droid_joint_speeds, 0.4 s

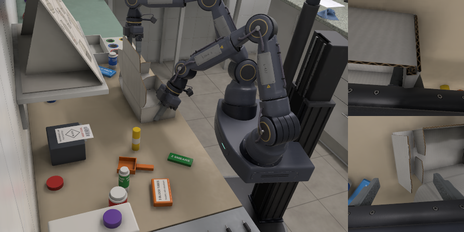R joints 1 31 -19 64 6 86 -33, 529 -323 154, -2 28 -96, -27 92 27, 102. L joints -76 55 -44 104 -9 30 66, 450 -37 21, 46 14 -88, -29 96 0, 9. Torso joints 399. Base. Camera 618 1041 826, -18 -79 -59, -98 14 11

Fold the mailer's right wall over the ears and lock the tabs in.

[0.71, 0.60, 0.29, -0.67, 0.81, 0.67, -0.17, 0.00, 0.00, 0.00, 0.00, 0.01, 0.00, -0.01, 0.00, 0.93, 0.001, 0.000, 0.000, 0.000]
